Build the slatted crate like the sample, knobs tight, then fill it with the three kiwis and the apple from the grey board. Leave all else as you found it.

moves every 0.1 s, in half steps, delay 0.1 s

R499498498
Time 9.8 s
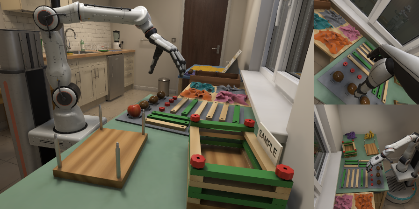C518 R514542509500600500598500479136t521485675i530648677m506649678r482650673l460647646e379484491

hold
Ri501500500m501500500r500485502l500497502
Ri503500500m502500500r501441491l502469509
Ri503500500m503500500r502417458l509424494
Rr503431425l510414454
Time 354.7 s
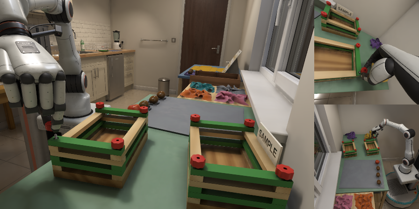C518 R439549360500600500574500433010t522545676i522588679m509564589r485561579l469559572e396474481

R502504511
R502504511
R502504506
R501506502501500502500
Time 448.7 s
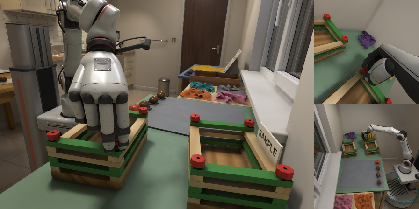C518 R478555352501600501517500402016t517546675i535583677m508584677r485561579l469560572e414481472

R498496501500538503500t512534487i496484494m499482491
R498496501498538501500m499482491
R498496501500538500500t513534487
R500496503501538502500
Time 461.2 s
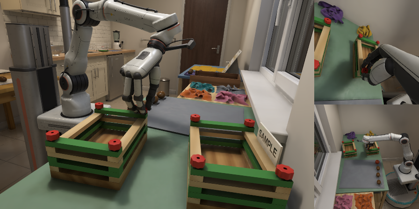C518 R490555407500600500433500426019t519544676i536582678m509586678r486561579l469559572e422477491

Rt501495500i500508500m500506500r500499502l500499502
R498498501t502489500i501516499m500511500r500499505l500498505
Rt502485500i498520500m500515500r500498505l501496506
Rt501486500i498517500m500515500r500498509l501498507
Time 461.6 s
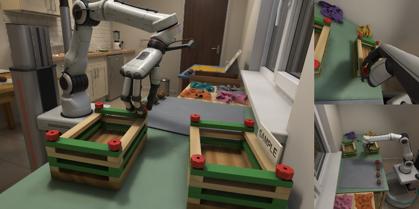C518 R490555407500600500433500426038t521535676i536595677m509595678r486560583l469558576e422477491

Rt500492500
Rr500499507l500501504
Rr500500503l501500502
Rr500500503l501500502
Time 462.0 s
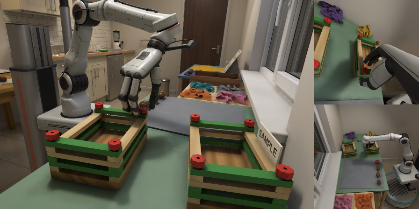C518 R490555407500600500433500426062t521525676i534608678m509608678r486557592l469556582e422477491

R498494501
R498474501l500499502
R499458508500494500500
R500462534500480500500
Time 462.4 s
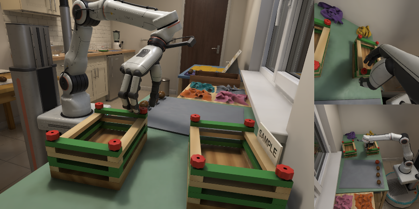C518 R490551407500600500434500425062t521525676i534608678m509608678r486557594l470555584e422477491

R503478561500468500500
R505488575500462500500
R505496575500462500500
R505500575502462499500
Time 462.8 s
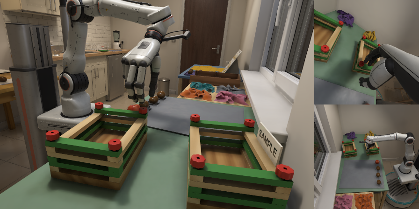C518 R491548420500600500453500412062t521525676i534608678m509608678r486557594l469555585e413472499

R505500575502462499500
R505502575502462499500
R505506575502464499500
R505510575502462499500
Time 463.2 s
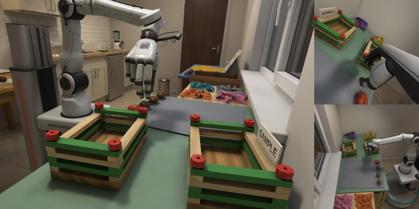C518 R493548437500600500481500402062t521525676i534608678m509608678r486557594l469555585e400470507

R505510573502462499500
R505512573503462500500
R506514574503462500500
R506516574502462499500
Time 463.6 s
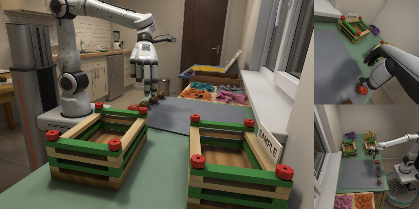C518 R494551453499600499510500401062t521525676i534608678m509608678r486557594l469555585e389469511

R505516573502462499500
R505516573503462500500
R505514573503462500500
R505514573503462497500
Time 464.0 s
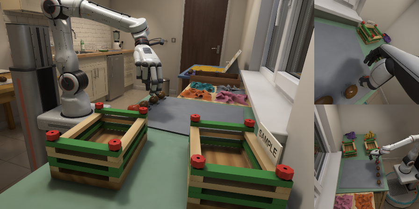C518 R496555469499600499538499408062t521525676i534608678m509608678r486557594l469555585e379470512

R505516573503462497500
R506516574503462500500
R508516573503462500500
R508516573503462500500
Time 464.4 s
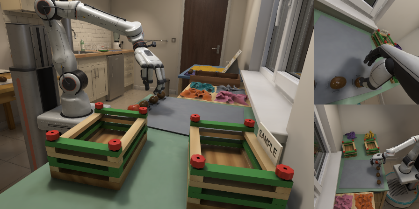C518 R497559485499600499563499422062t521525676i534608678m509608678r486557594l469555585e372472511

R506518571504462499500
R507520569504464499500
R504524560503470500500
R504524544502482499500
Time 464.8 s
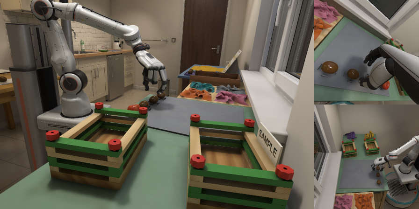C518 R498563501499600499582500443062t521525676i534608678m509608678r486557594l469555585e369472508

R501522523
R501512507504498499500
hold
hold
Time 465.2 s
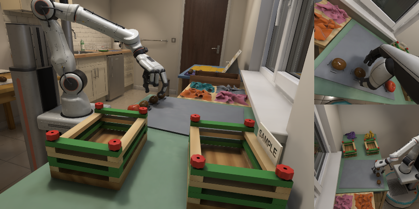C518 R499567506500600500585500447062t521525676i534608678m509608678r486557594l469555585e370472507

hold
R500500500
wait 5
R500500497
hold
hold
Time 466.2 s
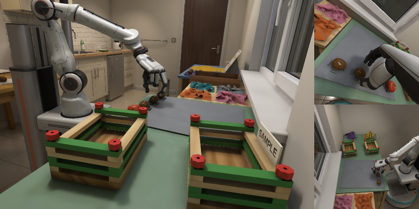C518 R499567506500600500585500447062t521525676i534608678m509608678r486557594l469555585e370472508

R499502498
R497524500
R497546500
R497550500
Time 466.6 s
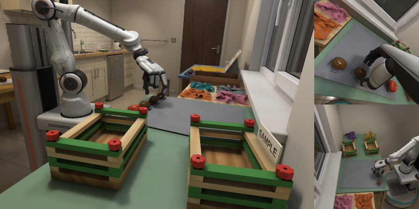C518 R499571505500600500585500447062t521525676i534608678m509608678r486557594l469555585e371472508

R499542498
R500524500
hold
hold
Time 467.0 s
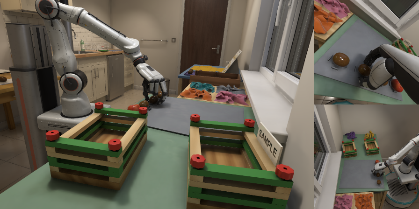C518 R499578506500600500585501447062t521525676i534608678m509608678r486557594l469555585e374471508

R499498498
R499500498498498501500t500502500i500498500m500498500
Rt500504500i500496500m500495500
R500500500500500500500
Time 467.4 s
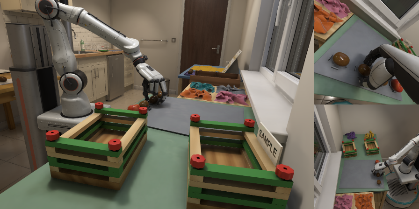C518 R498578506499600500585501448060t521526676i534607678m509607678r486557594l469555585e374471508

Rt500504500i500496500m500495500
Ri500496500m500495500
Rt500503500m500495500
Rt500503500i500497500m500495500
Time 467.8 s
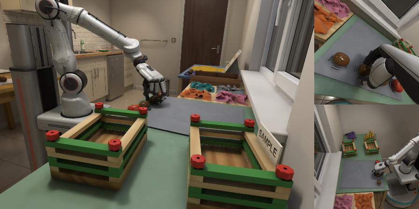C518 R498578506499600500585501448050t521530676i534602678m509600678r486557594l469555585e374471508

Rt500503500i500497500m500495500
Rt500503500i500497500m500495500
Rt500504500i500497500m500499500
Rt500499501i500497501m500501500
